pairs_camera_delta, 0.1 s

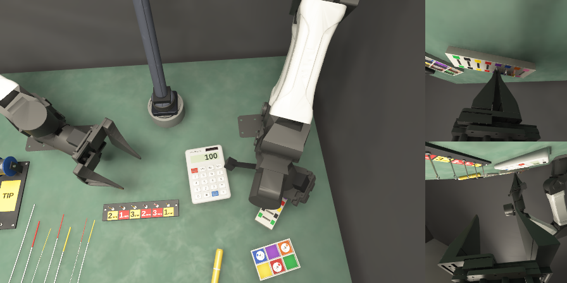R -191 67 614, 91 42 0, 39 -83 40, 75. L 164 123 670, 46 58 67, 53 -79 32, 2. Camera 701, -2 -38 -92

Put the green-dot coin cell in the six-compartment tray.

R: position x=+0 y=+0 z=+0 | L: position x=+0 y=-1 z=-2 rotation rx=+0.2 ry=+0.1 rz=+0.0 grip=-2
